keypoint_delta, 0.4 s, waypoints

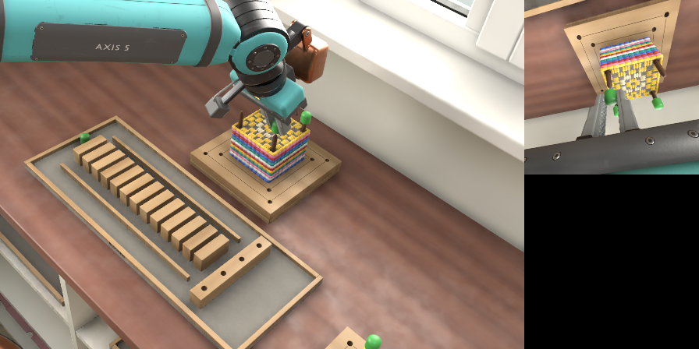R 98 636 773, 28 91 31, -74 0 68, 17. Camera 1593, 8 70 71, 99 -11 0

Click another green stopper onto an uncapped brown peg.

R499527500489500511513500489
